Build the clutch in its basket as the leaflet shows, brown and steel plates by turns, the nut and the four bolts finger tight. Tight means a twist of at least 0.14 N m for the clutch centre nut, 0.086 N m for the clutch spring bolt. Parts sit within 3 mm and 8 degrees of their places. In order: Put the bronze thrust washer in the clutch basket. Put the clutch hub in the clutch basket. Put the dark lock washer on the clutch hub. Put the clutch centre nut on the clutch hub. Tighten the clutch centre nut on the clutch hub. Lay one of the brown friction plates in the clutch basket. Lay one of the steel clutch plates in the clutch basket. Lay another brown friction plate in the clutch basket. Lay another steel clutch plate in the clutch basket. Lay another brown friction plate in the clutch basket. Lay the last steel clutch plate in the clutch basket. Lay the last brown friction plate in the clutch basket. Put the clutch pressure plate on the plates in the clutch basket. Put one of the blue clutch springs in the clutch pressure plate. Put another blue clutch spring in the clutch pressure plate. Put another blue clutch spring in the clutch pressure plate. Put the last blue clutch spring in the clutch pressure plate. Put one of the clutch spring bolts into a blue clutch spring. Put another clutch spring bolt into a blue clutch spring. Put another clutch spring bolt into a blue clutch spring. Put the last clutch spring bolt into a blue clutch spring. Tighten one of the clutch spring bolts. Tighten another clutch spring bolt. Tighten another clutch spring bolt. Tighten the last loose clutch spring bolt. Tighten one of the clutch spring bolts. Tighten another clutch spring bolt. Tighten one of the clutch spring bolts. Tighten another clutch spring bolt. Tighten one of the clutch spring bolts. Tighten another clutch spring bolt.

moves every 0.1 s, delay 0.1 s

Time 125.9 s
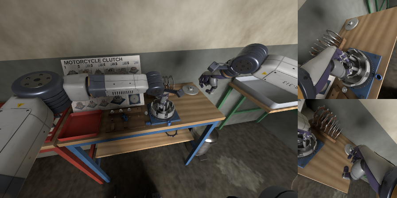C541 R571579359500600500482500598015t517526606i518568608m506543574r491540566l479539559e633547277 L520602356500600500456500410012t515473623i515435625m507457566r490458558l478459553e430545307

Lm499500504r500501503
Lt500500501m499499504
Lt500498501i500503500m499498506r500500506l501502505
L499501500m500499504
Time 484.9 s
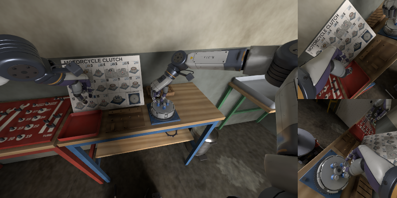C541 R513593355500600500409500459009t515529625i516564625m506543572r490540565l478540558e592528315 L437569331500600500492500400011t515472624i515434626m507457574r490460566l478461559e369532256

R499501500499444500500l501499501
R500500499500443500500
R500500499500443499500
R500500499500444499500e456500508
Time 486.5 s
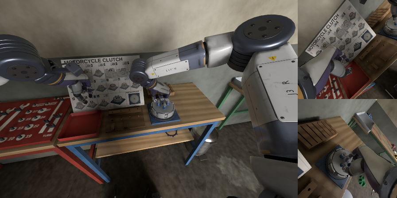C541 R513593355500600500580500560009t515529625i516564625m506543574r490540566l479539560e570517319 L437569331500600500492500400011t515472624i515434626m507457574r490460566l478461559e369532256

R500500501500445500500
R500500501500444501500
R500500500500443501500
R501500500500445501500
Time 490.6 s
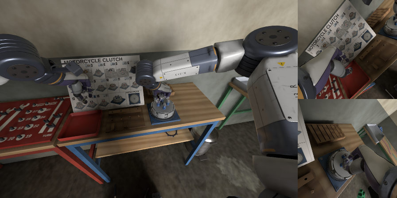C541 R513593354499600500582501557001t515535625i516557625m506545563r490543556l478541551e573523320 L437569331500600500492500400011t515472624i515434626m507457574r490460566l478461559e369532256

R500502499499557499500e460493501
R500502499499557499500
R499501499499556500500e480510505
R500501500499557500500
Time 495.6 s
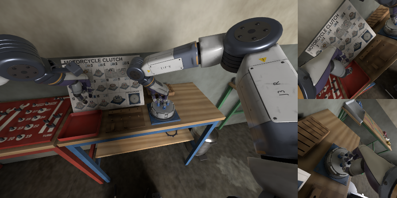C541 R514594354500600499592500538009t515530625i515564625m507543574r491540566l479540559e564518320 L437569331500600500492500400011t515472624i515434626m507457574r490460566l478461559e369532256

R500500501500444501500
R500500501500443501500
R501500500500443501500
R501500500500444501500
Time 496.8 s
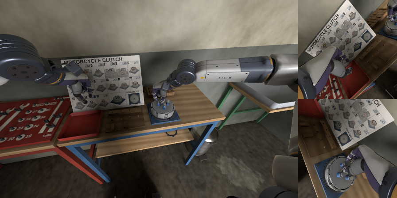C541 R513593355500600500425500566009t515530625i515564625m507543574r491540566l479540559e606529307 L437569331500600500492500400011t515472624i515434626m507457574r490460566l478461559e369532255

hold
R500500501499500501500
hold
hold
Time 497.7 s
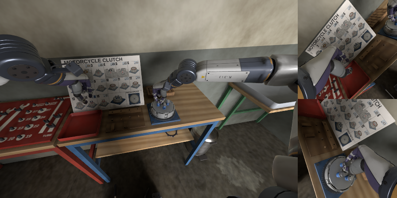C541 R513593355499600499425500566003t515533625i515560626m507543574r491540566l479540559e606530307 L437569331500600500492500400011t515472624i515434626m507457574r490460566l478461559e369532256

Rt500508498i501493498m500500499l500500499
Rt500508497m500500497r499500498l500500498
Rt501509497i501493498r500500497
Rt501510497i501492498m500500497l500500497
Rt501511497i502491497m500500497r500500497
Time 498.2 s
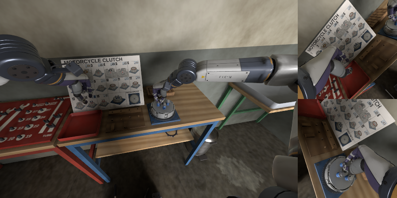C541 R513593355499600499425500566001t515535624i516558625m507543572r490540564l479540558e606530307 L437569331500600500492500400011t515472624i515434626m507457574r490460566l478461559e369532256

Ri502490496m500500497r500500497l500500498
Rt501513496i502488496m500500497l500501498
R499501500500501500500t501514495m500500497r500500497l501501498
R499501499500510499500t502515495i502487496m500500497l501501498
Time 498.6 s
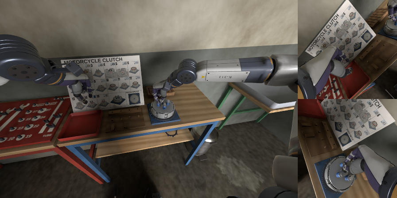C541 R513593355499600499425500567000t515535624i516557625m507544567r490540560l479540554e606530307 L437569331500600500492500400011t515472624i515434626m507457574r490460566l478461559e369532256

R499501499501522499500
R500501499501535499500i502487495m500500497r500501498l500500498e488498508
R500501500500544499500e482507516
R500501500500550500500
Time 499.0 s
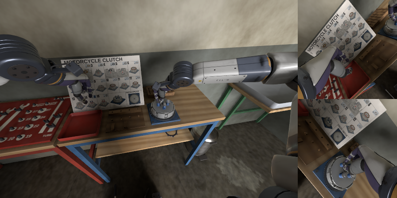C541 R513593355500600500462500593000t514536624i516557625m507544564r491541558l479541552e602529310 L437569331500600500492500400011t515472624i515434626m507457574r490460566l478461559e369532256

R500501500500554500500m500501499r499501499l500501499
R500501499500557499500
R500501499500558499500e445485519
R500501500500557499500r500501499e445487515
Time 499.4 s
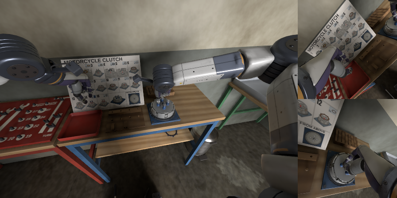C541 R513593355500600500530500595000t514536624i516557625m507545563r490542557l478542551e589526316 L437569331500600500492500400011t515472624i515434626m507457574r490460566l478461559e369532256

R500501499500557499500
R500502499499557499500e451492508
R500502499499557499500e455490503
R499501499499558499500e458492501
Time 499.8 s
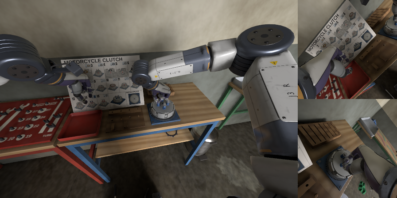C541 R513593354500600500594500534000t515535624i516557625m507545563r490542556l478542551e564521321 L437569331500600500492500400011t515472624i515434626m507457574r490460566l478461559e369532256

R499501500500557500500e467500502
R499501500500557500500
R499501500500557500500
R499501500499556500500e497515506
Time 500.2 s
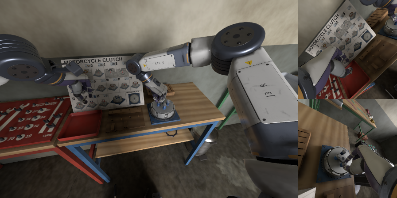C541 R513593354501600501589500454000t515536624i516557625m507545563r490542556l478542551e554523323 L437569331500600500492500400011t515472624i515434626m507457574r490460566l478461559e369532256

R500501500500557501500
R500501500500557501500
R499501500500556501500
R500501500500556501500
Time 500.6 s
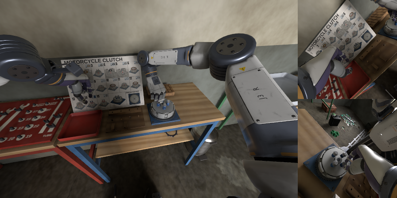C541 R513594354501600500527500404000t515535624i516557625m507545563r490542556l478542551e559528325 L437570331500600500492500400011t515472624i515434626m507457574r490460566l478461559e369532255

R500501500500557501500
R500501500500557500500
R500501500500557500500t504516495i502489496r500501499
R500501500501556501500
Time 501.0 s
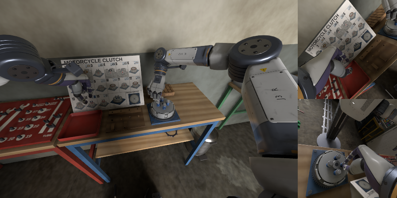C541 R513594354501600500456500410001t515535624i516557625m507545563r490542556l478542551e571528323 L437570331500600500492500400011t515472624i515434626m507457574r490460566l478461559e369532255

R500502500501556501500e552496479
R500501500501551501500
R501501500501541501500e535499482
R500501499501527501500
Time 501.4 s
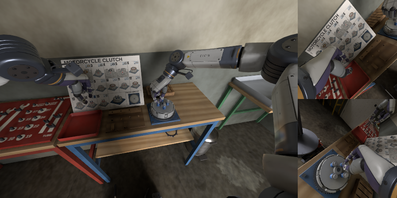C541 R512594355501600500406501465001t515535625i516557625m507545563r490543556l478542551e590525315 L437569331500600500492500400011t515472624i515434626m507457574r490460566l478461559e369532256

R500501499501512501500
R500501499500503500500
hold
hold
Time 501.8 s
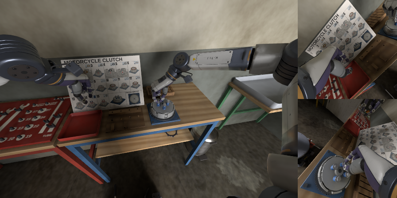C541 R513594355500600499402500482000t515535625i516557625m507545563r490543556l478542551e596524312 L437570331500600500492500400011t515472624i515434626m507457574r490460566l478461559e369532255

Rt503512496i501491497
Rt501504499i500497499
Rt500499500i500501500
Rt500497500i500503500
Rt501495500i500505500
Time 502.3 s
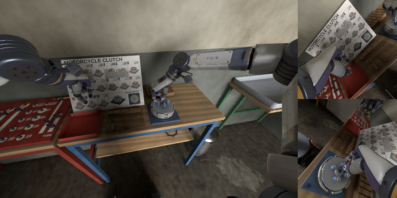C541 R513594355500600499402500482002t514534625i516558625m507545563r490543556l478542551e596524312 L437569331500600500492500400011t515472624i515434626m507457574r490460566l478461559e369532255

hold
hold
Rt500498500i499500500m500500502r500499501l500499501
Rt500499500i499500500m500499505r500499502l500498504
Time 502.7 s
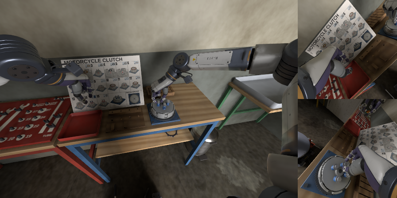C541 R513594355500600499402500482009t515530625i516562625m507545563r490543556l478542551e596524312 L437569331500600500492500400011t515472624i515434626m507457574r490460566l478461559e369532255

Ri500501500m500499504r500498506l500499503
R500500500501498500500t500501500i500501500m499499507r500499504l501499506
R500500500501488500500r500497504
R500500500500474500500m499500505r500498503
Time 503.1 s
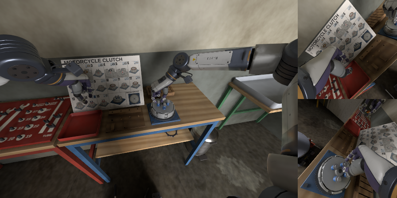C541 R513594355500600500402500481009t515529625i516563625m507543568r490541560l478540555e596525312 L437569331500600500492500400011t515472624i515434626m507457574r490460566l478461559e369532255

R499501500499460500500r500499503l500500502
R499501500499450499500m500500502r500500502
R499500500500444499500r500500502
R499500499500442500500r500500502l500499501
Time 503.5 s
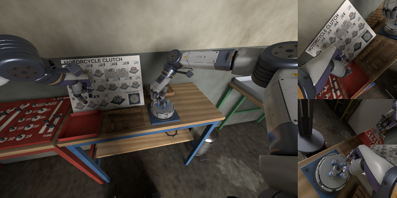C541 R513594354500600500425500434008t515530625i515564625m506543573r490539564l479540559e586531319 L437569331500600500492500400011t515472624i515434626m507457574r490460566l478461559e369532255

R500500499499444500500
R500500499500444499500m500501501r500501501e454501510
R500500500500443499500
R500500500500443499500e464490501
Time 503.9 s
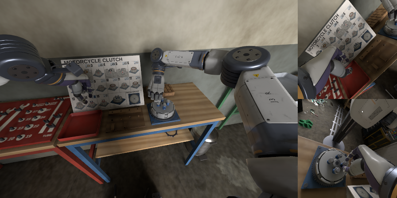C541 R513594354499600500497500400008t515530625i515564625m506543574r490539566l478539560e568534325 L437569331500600500492500400011t515472624i515434626m507457574r490460566l478461559e369532255

R500500499500443499500e472483497
R500499499501443499500e478475493
R501499500501444499500e487475491
R501500500501444499500
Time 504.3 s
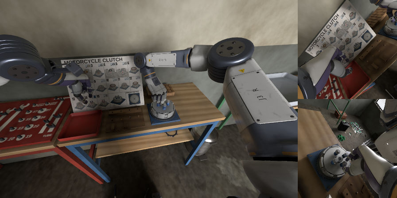C541 R513594354499600500571500430009t515530625i515564625m506544574r490540566l478539560e556528325 L437570331500600500492500400011t515472624i515434626m507457574r490460566l478461559e369532255

R501500500500444499500
R501500501500444499500e515483492
R501500501500444500500
R501499500500443500500
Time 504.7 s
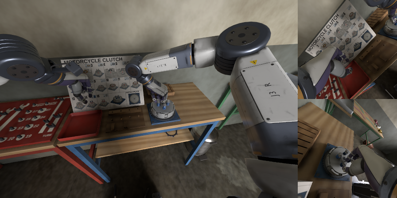C541 R513594354500600500599500514009t515530625i515564625m506544574r490540566l478539560e561519320 L437569331500600500492500400011t515472624i515434626m507457574r490460566l478461559e369532255

R501499500500443500500
R500500500500444500500
R500500500500444500500
R500500501500443500500
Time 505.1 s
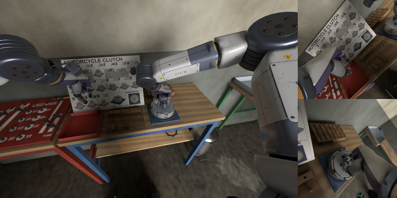C541 R513594354500600500556500583009t515530625i515564625m506544574r490540566l478539560e578517317 L437569331500600500492500400011t515472624i515434626m507457574r490460566l478461559e369532255

R500500501500445501500
R500500501500445501500
R500500500500448501500
R501500501500452501500e534515484
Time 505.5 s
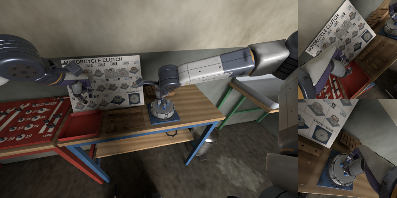C541 R513594355501600500488500599009t515530625i515564625m506544574r490540566l478539560e594522312 L437569331500600500492500400011t515472624i515434626m507457574r490460566l478461559e369532255

R500500501500457501500
R500500502500464501500
R500500502499475501500
R500500502499489501500
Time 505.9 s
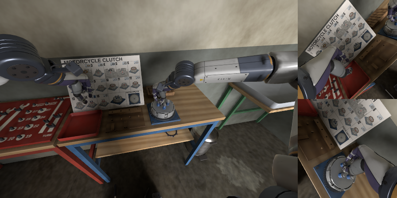C541 R513594355501600501429500570009t515530625i515564625m506544574r490540566l478539560e606528307 L437569331500600500492500400011t515472624i515434626m507457574r490460566l478461559e369532256

hold
R500500500500500500500
hold
Rt500506500i500496501
hold
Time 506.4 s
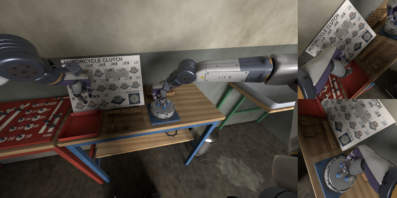C541 R513594355500600500425500566009t515530625i515564625m506544574r490540566l478539560e606529307 L437569331500600500492500400011t515472624i515434626m507457574r490460566l478461559e369532256

Rt500506500i500495500
Rt500500499i501493499
Rt500504499i501496499
R500501500t501509497i501492498m500500499r500500499l501500499
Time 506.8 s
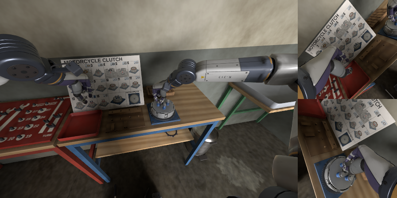C541 R513593355500600500425500566003t515533625i516559626m506544574r490540566l478539560e606529307 L437569331500600500492500400011t515472624i515434626m507457574r490460566l478461559e369532256

Rt501510497i501492497m500500497r500500498l501501498
Rt501511497i501491497r500500497l501500497
Ri502490497m500500497r500500497
Rt501511497i502489496m500500497r500500497l500500497
Rt501513496i502488496m500500497r500500497
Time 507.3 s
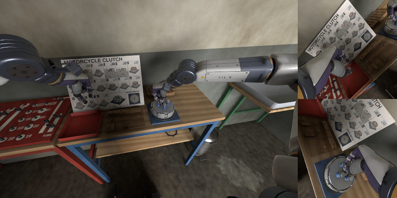C541 R513593355500600500425500566001t515535624i516557626m506544571r491540563l479539557e606529307 L437569331500600500492500400011t515472624i515434626m507457574r490460566l478461559e369532256

hold
R500501500500503500500t501515495i502486495m500500497r500500497l500501498
R501501500500513500500
R501501499500524499500
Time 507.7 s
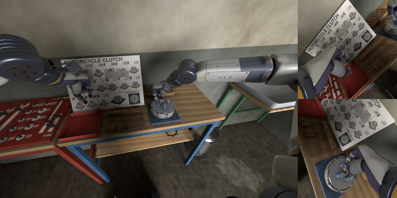C541 R513593355500600500426500567001t515535624i516557625m506544569r491540560l479540555e606529307 L437569331500600500492500400011t515472624i515434626m507457574r490460566l478461559e369532256

R501501500500530499500t502515495m500500497r499501498l500501498
R501501500500532500500
R501501500500531500500e480487508
R501501500500531500500m500501498r500501499l500501499
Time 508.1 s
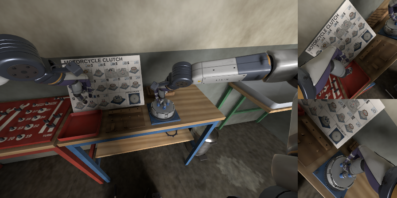C541 R513593355500600500462500592000t514535624i516557626m506544565r490541557l478541552e600524309 L437569331500600500492500400011t515472624i515434626m507457574r490460566l478461559e369532256

R501501499500531499500
R501501499500531499500
R501501499500531499500m500500499r500502499l500500499
R501501499500531500500e470490509
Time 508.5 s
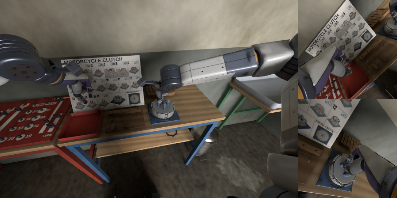C541 R514593355500600500500500600001t514535624i516557626m506545563r490541557l478542552e592520312 L437569331500600500492500400011t515472624i515434626m507457574r490460566l478461559e369532255

R501501499499531500500
R501501499499530500500
R500501499499530499500
R500500500500489500500
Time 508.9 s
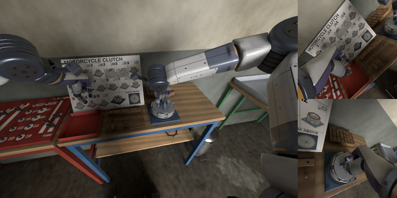C541 R514593355500600500548500588001t515535624i516557625m507545563r490543556l478542551e577517317 L437569331500600500492500400011t515472624i515434626m507457574r490460566l478461559e369532255

hold
hold
hold
hold
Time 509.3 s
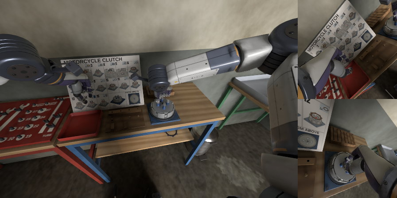C541 R513593355500600500535500594001t515535624i516557625m507545563r490543556l478542551e582518315 L437569331500600500492500400011t515472624i515434626m507457574r490460566l478461559e369532255

R499500500500500500500
hold
hold
hold
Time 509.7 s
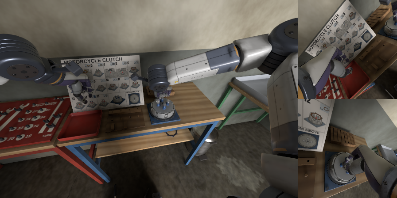C541 R513593355500600501535500594001t515535624i516557625m507545563r490543556l478542551e582518315 L437569331500600500492500400011t515472624i515434626m507457574r490460566l478461559e369532255

Rt501509497i501492497
Rt500501500i500498500
Rt500498500i500502500
Rt500496500i499504500
Rt500494499i499507499m500500502r500499501l500499501
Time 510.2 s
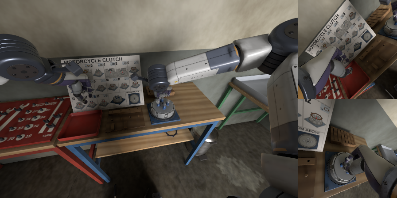C541 R513593355500600501535500594003t515533625i516559626m507545563r490543556l478542551e582518316 L437569331500600500492500400011t515472624i515434626m507457574r490460566l478461559e369532255

Rt500495500i499507499m500501504r500499502
Rm500499505r500498506l501498505
Rt501499500i500502500m500498507r500499504l501499504
Rm500498506r500497505l501499506
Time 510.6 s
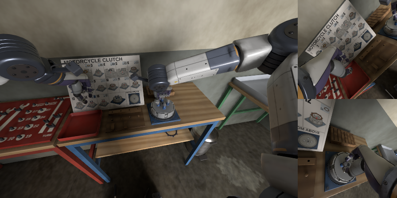C541 R513593355500600500535500594012t515528624i515566625m507544568r490541560l478540555e582518316 L437569331500600500492500400011t515472624i515434626m507457574r490460566l478461559e369532255

Ri500499501m500501503r500498503
R501498500m500500502r500499503l501499504
R501494500i500499500m500500502r500500502l500500502
R501491500500499500500
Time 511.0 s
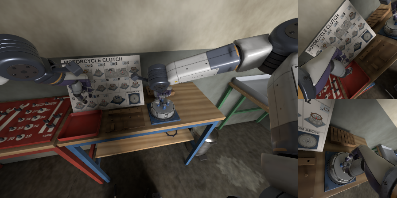C541 R513593355500600500535500594011t515529624i515565626m507544572r490539564l479539559e582518315 L437569331500600500492500400011t515472624i515434626m507457574r490460566l478461559e369532255

R500490500m499500502r500501501
R501491501500497500500r500501501
R502494503500489500500r500501501
R504497506500478500500
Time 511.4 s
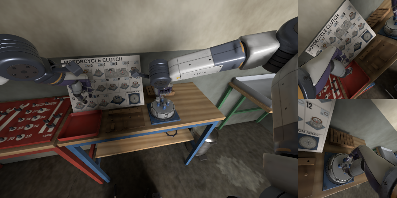C541 R514589355500600500528500596011t515528624i515565625m506544574r490540565l478539559e586517314 L437569331500600500492500400011t515472624i515434626m507457574r490460566l478461559e369532256

R507499509500466500500r500500501
R509499511499457500500
R509499512500454500500e540519483
R508499511500458500500e531517486
